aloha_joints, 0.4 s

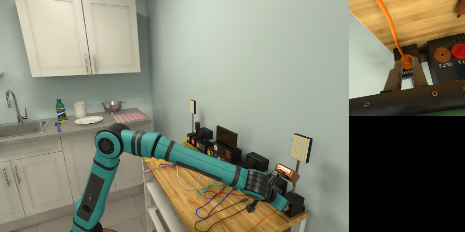R joints 53 19 88 45 42 -66, 683 -664 912, 72 -18 -67, 24 97 0, 19. Camera -49 -911 1482, 60 76 -27, 78 -62 -3
[0.933, 0.331, 1.543, 0.786, 0.727, -1.152, 0.17]

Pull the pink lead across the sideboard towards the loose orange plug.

[0.931, 0.258, 1.574, 0.737, 0.773, -1.102, 0.17]
